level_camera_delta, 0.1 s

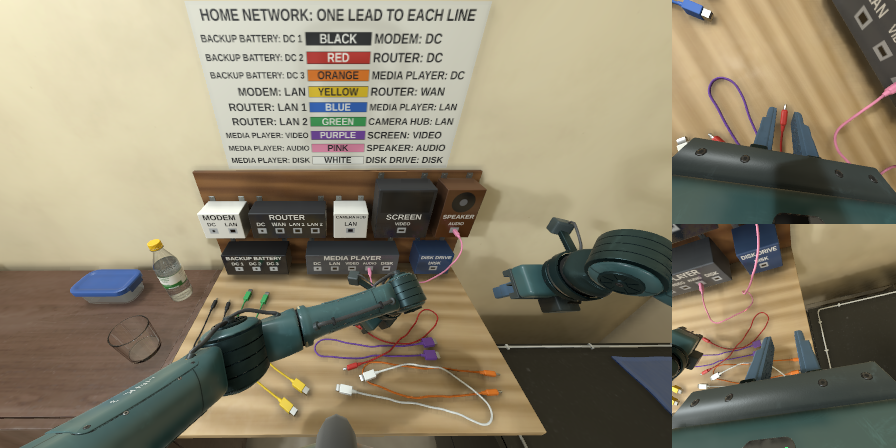R 343 372 306, 0 87 50, 100 0 0, 30. L 58 538 365, -35 87 34, 69 0 72, 22. Base. Head 0 34. Camera 588, 0 56 83, 100 0 0

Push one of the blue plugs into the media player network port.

R500500500 L478485497497516498500 B500500500
